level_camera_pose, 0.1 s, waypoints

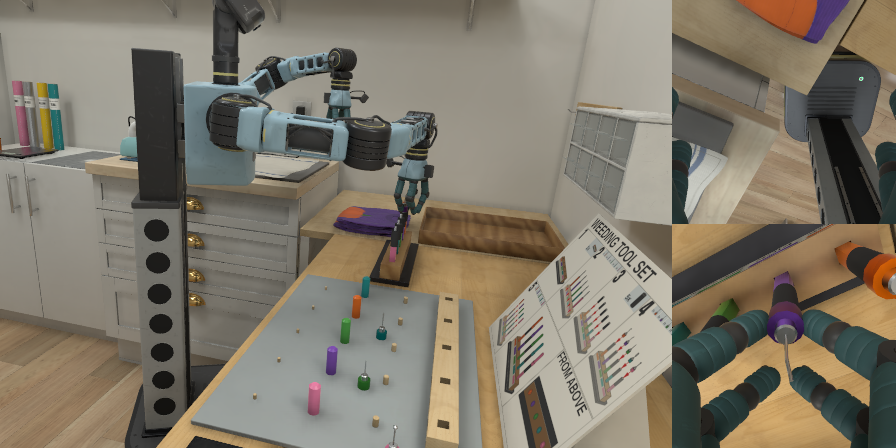R 221 321 1232, 0 100 0, 63 0 78, 14, tips 19 -14 131, 19 16 131, -19 11 129, -19 -10 129. L 15 168 1511, 0 100 0, 21 0 -98, 112, tips 19 66 131, 19 -66 131, -19 -66 131, -19 66 131. Base. Camera 466, 2 29 96, 100 -6 0
R555580558500600500563500578014t500500500i500500500m500500500r500500500 L504542628500600500521500402112t500500500i500500500m500500500r500500500 B500500500

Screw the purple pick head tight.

R553580556500600500596500528001t500507498i500489496m500494498r500505498 L504542627500600500521500402112
